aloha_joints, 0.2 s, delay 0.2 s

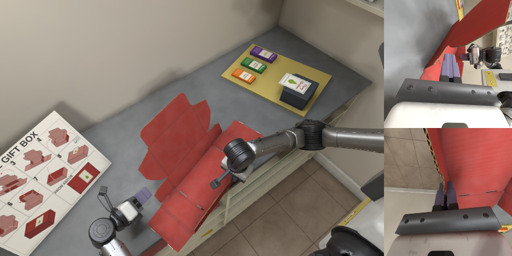R joints 50 -8 -67 93 47 -115 -23, 388 147 57, 1 -1 -100, 96 27 1, 3. L joints 18 54 -6 76 127 -82 -23, 508 444 100, 29 -92 -27, -41 -37 83, 0. Torso joints 461. Base. Camera 170 409 880, 49 -26 -83, -57 -82 -8
[0.313, 0.946, -0.110, 1.333, 2.215, -1.429, -0.402, 0.00, 0.869, -0.147, -1.170, 1.628, 0.812, -2.012, -0.394, 0.03, 0.461, 0.000, 0.000, 0.000]

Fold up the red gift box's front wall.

[0.378, 0.972, -0.226, 1.287, 2.149, -1.421, -0.142, 0.01, 0.862, -0.145, -1.170, 1.626, 0.812, -2.008, -0.389, 0.00, 0.461, 0.000, 0.000, 0.000]
